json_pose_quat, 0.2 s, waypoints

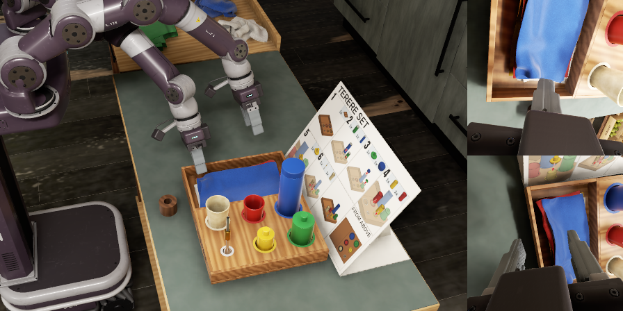R 618 -251 155, 21 -29 -93, 3 -95 31, 60. L 452 -322 95, 14 -37 -92, 2 -92 38, 0. Base. Camera 232 -1383 1158, 20 70 -68, 96 -26 2
{"right": {"position": [0.618, -0.251, 0.155], "rotation": [0.152, 0.983, 0.029, 0.102], "gripper": 0.060}, "left": {"position": [0.452, -0.322, 0.095], "rotation": [0.193, 0.978, 0.024, 0.069], "gripper": 0.000}, "base": [0.000, 0.000, 0.000]}

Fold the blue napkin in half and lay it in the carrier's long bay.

{"left": {"position": [0.452, -0.326, 0.083], "rotation": [0.189, 0.979, 0.023, 0.069]}}
